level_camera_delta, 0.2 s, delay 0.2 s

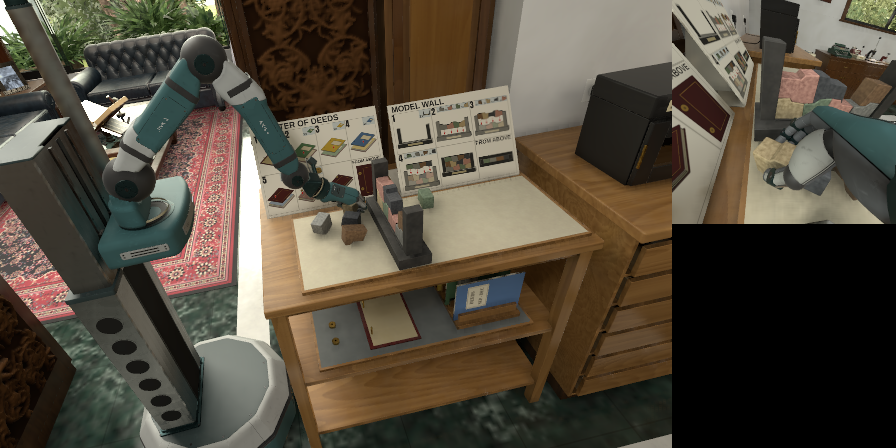R -24 684 1018, 15 86 48, 95 0 -31, 38, tips 15 19 125, 24 72 126, 6 71 125. Base. Camera 733, -6 59 81, 99 11 0

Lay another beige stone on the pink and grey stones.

R500500500500500500481t500503500i500496500m501494500
